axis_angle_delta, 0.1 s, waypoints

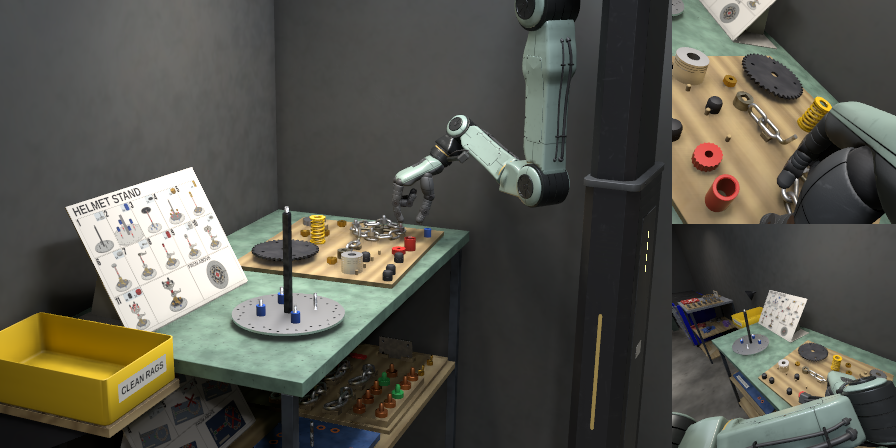R 438 -70 87, 2 11 -99, 85 53 7, 16, tips 20 32 148, 20 81 150, 8 53 89, -13 49 80. Camera -607 2163 763, 48 -84 -27, -87 -49 0

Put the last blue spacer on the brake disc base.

position: -1.0 -7.0 -1.3; rotation: -0.54 0.00 0.84 2.6; gripper: 1.7; thumb: 0.0 0.0 0.0; index: 0.0 0.0 0.0; middle: 0.0 0.0 0.0; ring: 0.0 0.0 -0.1
